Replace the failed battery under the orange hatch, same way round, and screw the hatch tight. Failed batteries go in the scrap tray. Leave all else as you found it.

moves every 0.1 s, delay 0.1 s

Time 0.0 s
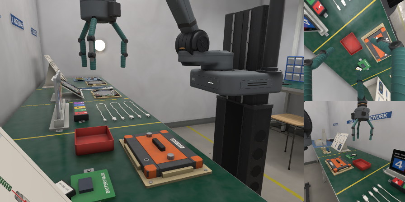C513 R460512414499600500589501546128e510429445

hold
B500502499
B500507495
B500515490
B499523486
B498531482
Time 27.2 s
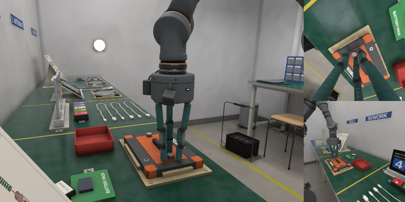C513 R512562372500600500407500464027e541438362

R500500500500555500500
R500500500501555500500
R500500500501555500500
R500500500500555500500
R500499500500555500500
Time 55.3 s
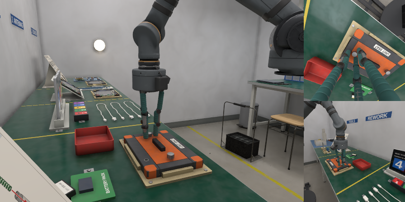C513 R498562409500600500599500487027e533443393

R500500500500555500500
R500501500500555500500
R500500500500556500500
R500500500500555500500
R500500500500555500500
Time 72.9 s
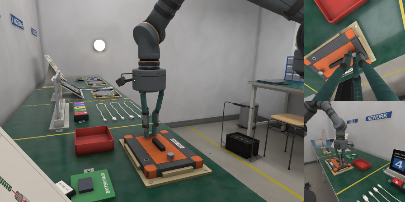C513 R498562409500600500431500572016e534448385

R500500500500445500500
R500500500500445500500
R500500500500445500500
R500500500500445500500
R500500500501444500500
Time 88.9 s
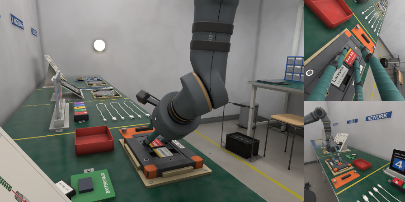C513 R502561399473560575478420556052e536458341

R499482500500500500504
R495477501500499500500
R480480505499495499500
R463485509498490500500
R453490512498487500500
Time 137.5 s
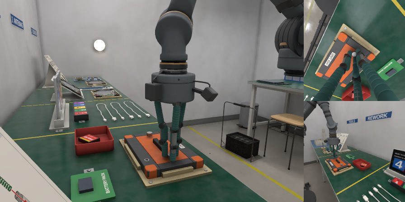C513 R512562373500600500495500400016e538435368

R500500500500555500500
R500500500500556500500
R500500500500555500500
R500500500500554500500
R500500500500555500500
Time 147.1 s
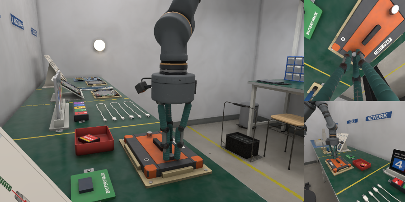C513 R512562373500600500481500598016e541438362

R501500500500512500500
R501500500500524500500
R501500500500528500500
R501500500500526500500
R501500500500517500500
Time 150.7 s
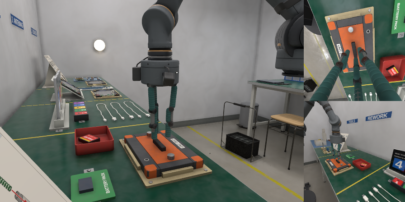C513 R505555392500600500458500409032e539435381

R495500513500446500500
R496500513500446500500
R495500512499446500500
R495500512499446500500
R495500513500446500500
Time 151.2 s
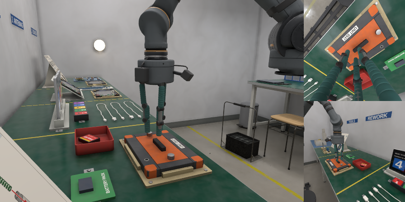C513 R502555399500600500555499417032e538436388

R496500513500446500500
R495500512500445500500
R495500512500447500500
R496501512500449500500
R496501511500454501500
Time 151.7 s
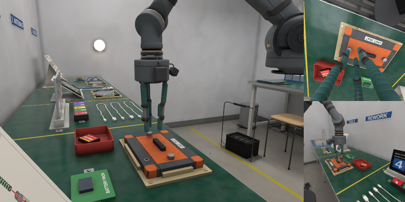C513 R499555406501600500600499504032e538438395

R497500508500464501500
R498500505500475500500
R499500502500487500500
R499500501
hold
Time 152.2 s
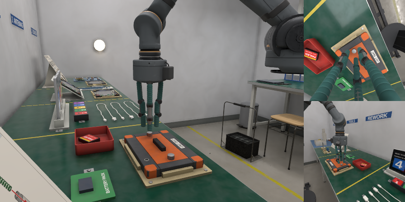C513 R498555409500600500586500551032e538439398

hold
R500507500
R500514500
R500516500
R500514500
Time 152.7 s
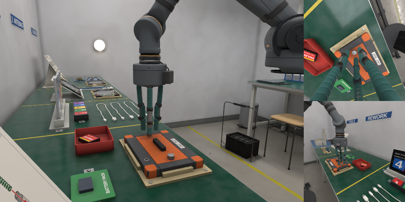C513 R498560409500600500586500551032e536442398

R500508500
hold
hold
R500499500500500500474
hold
hold
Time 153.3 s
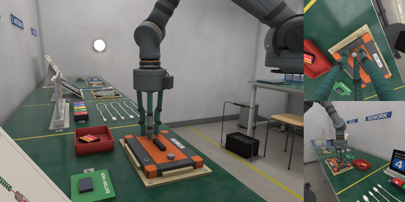C513 R498562409500600500586500550028e535443399

hold
hold
hold
hold
hold
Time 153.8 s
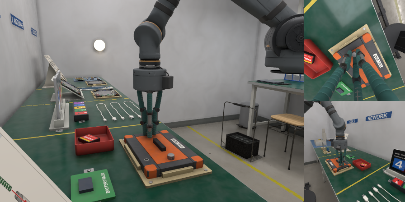C513 R498562409500600500586500550016e535443399

hold
R500501500
R500501500500504500500
R500501500500523500500
R500501500500544500500
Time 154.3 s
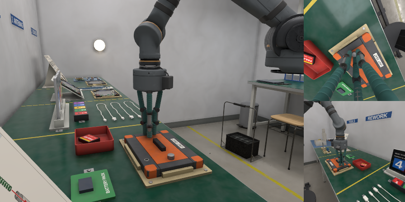C513 R498562409500600500593500537016e534443398

R500501500500553500500
R500501500500556500500
R500501501500556500500
R500501501500556500500
R500501501500555500500e497500493
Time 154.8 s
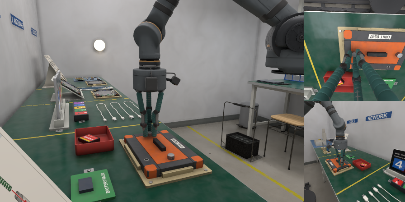C513 R498562409500600500580500440016e533442396

R500501501500556500500
R500501500500556500500
R500501501500555500500
R500501501500555500500
R500501501500556500500
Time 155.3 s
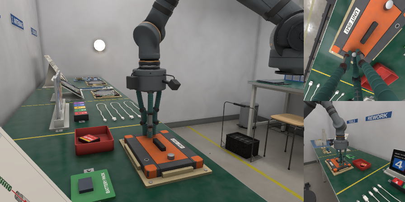C513 R498562409500600500488500401016e533443393

R500501501500555500500
R500501501500555500500
R500501501500556500500
R501501501500556500500
R501501501500555500500
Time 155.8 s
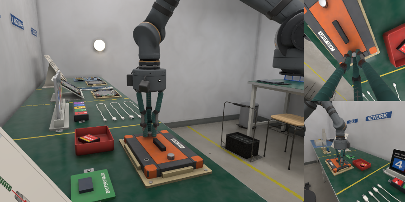C513 R498562409500600499408500462016e533444391

R501501501500555500500
R501500501500555500500
R501500501500555500500
R501500501500555500500
R501500501500555500500
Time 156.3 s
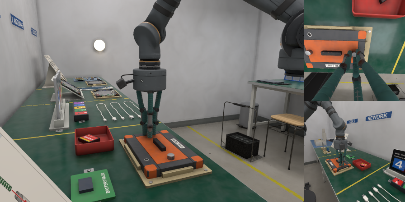C513 R498562409500600499420500561016e533445389

R501500501500555500500
R501500501500555500500
R501500501500555499500
R501500501500552499511
R501500501500533500500
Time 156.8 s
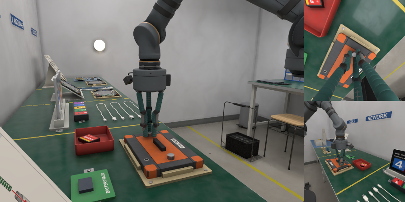C513 R498562409500600499510501599016e534447387

hold
hold
R499500499500496500500
R499500499500476500500
R500500499500456500500
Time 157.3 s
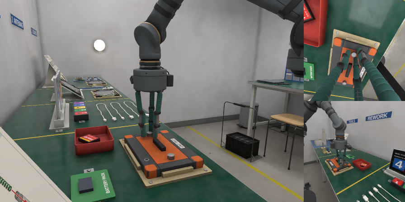C513 R498562409500600499506501600027e534447387

R500500500500446500500
R500500500500445500500
R500500500500444500500
R500500500500445500500
R500500500500445500500
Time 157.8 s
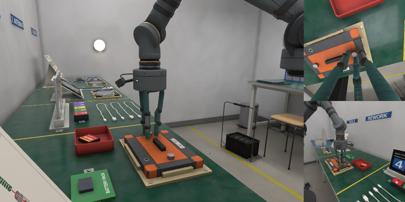C513 R498562409500600500417500556027e533445389

R500500500500445500500
R500500500500444500500
R500500500500444500500
R500500500500445500500
R500500500500445500500
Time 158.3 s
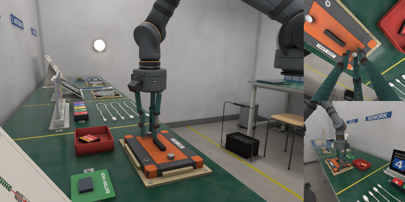C513 R498562409500600500410500457027e533443391

R500500500499444500500
R500500501499445500500
R500501501500445500500
R500501500500445500500
R500500499500446499500
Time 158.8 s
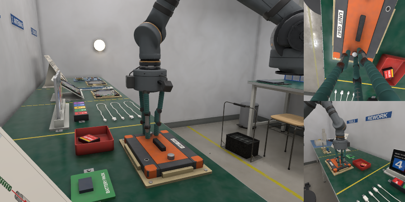C513 R498562409500600500493500400027e533443394

R500499500500445500500
R500500500500444500500
R500500500500445500500
R500500500500445500500
R500500500500445500500
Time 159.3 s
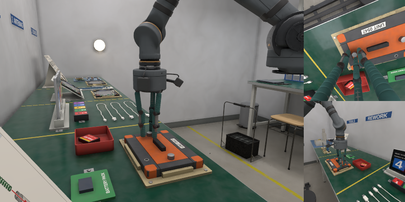C513 R498562409500600500583500444027e533442396

R500500500500445500500
R500500500500445500500
R500500500500445500500
R500500500500448500500
R500500500500467500500
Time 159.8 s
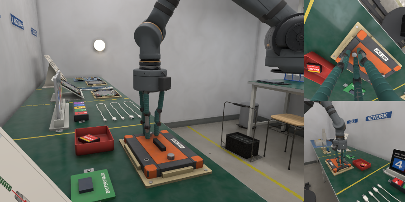C513 R498562409500600500591500542027e534442398

hold
hold
hold
R500500500500500500479
hold
hold
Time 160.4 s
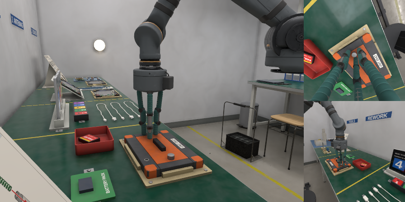C513 R498562409500600500586500551026e534442399

hold
hold
hold
hold
hold
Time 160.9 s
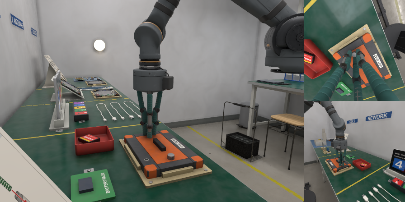C513 R498562409500600500586500551016e534443399

R500500500500513500500
R500500500500535500500
R500500500500550500500
R500500500500554500500
R500500500500555500500
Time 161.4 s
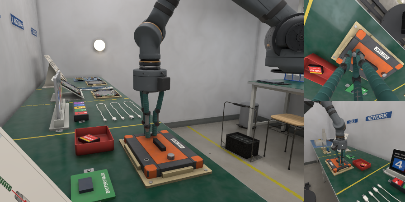C513 R498562409500600500600500498016e534442397

R500500500499556500500
R500500501499556500500e498501494
R500500501500555500500
R500500500500555500500
R500500500500555500500
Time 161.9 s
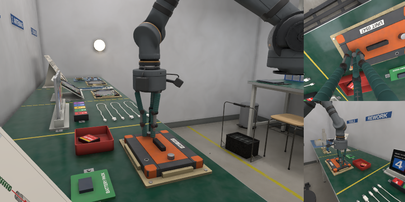C513 R498562409500600500548500412016e533443394

R500500500500555500500
R500499500500555500500
R500499500500555500500
R500499500500555500500
R501499500500556500500
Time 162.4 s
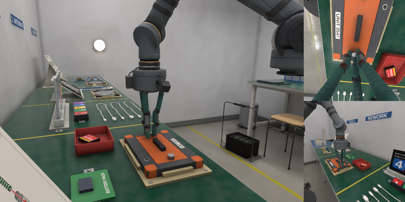C513 R498562409500600500448500414016e533443392

R501499500500555500500
R501499500500555500500
R501499500500555500500
R501499500500555500500
R501499500500556500500
